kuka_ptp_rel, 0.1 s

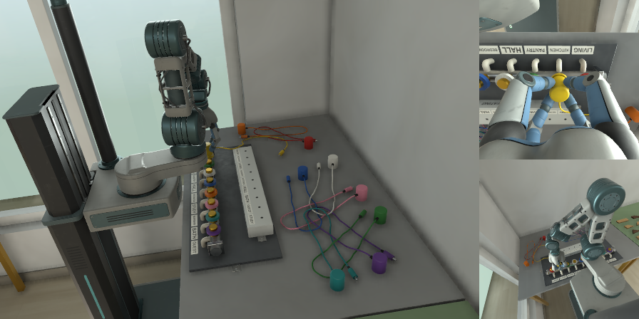R joints -6 -69 -9 148 0 41 31, 281 220 97, 0 0 -100, 73 68 0, 27, tips 0 -23 157, 24 0 157, 0 23 157, -23 0 157. Torso joints 583. Base. Camera 291 -1046 782, 7 85 -52, 98 -14 -10

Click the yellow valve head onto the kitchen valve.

PTP_REL {A1 0.49, A2 -0.65, A3 1.00, A4 -0.01, A5 0.00, A6 -0.98, A7 0.17}
GRIP(12.3)
SET_thumb({thumb_x 0.0, thumb_y -2.0, thumb_z 0.9})
SET_index({index_x 3.9, index_y 0.0, index_z 4.9})
SET_middle({middle_x -1.0, middle_y 3.8, middle_z 5.7})
SET_ring({ring_x -2.9, ring_y 0.0, ring_z 3.9})
